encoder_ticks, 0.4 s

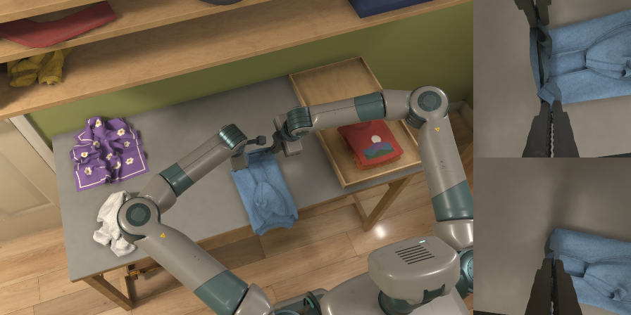R joints 106 15 -106 96 -90 67 -9, 655 28 952, 26 13 -96, -97 0 -26, 4. L joints 101 40 -100 106 87 -71 -24, 656 163 953, 25 -15 -96, -97 0 -26, 4. Torso joints 651. Base. Camera -2 368 2191, 47 -14 -87, -30 -95 -1
3248,2219,842,3138,1022,2809,1942,4,3195,2505,915,3253,3038,1239,1770,4,651,0,0,2048

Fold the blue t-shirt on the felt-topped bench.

3244,2217,841,3128,1024,2808,1934,0,3192,2501,914,3244,3039,1241,1764,0,651,-100,0,2047
